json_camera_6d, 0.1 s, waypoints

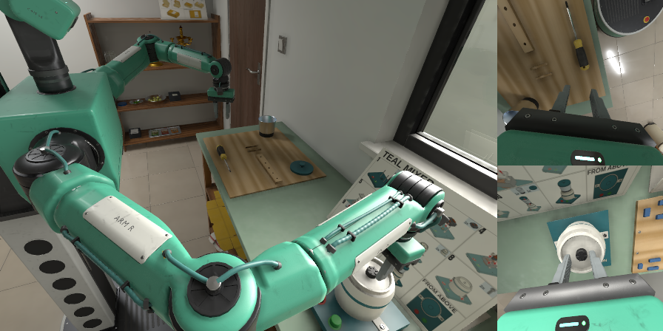R 281 225 555, -3 82 57, 34 54 -77, 36. L -121 -229 1131, -3 82 57, -99 -10 10, 40. Base. Camera 647, 3 -82 -57
{"right": {"position": [0.281, 0.225, 0.555], "rotation": [0.939, -0.174, 0.298, 0.344, 0.544, -0.766], "gripper": 0.036}, "left": {"position": [-0.121, -0.229, 1.131], "rotation": [-0.140, 0.566, -0.813, -0.990, -0.105, 0.098], "gripper": 0.040}, "base": [0.000, 0.000, 0.000]}

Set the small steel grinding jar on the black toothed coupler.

{"right": {"position": [0.282, 0.176, 0.580], "rotation": [0.934, -0.179, 0.308, 0.355, 0.542, -0.762], "gripper": 0.063}, "left": {"position": [-0.122, -0.229, 1.131], "rotation": [-0.140, 0.564, -0.814, -0.990, -0.104, 0.098], "gripper": 0.040}, "base": [-0.001, -0.001, 0.000]}
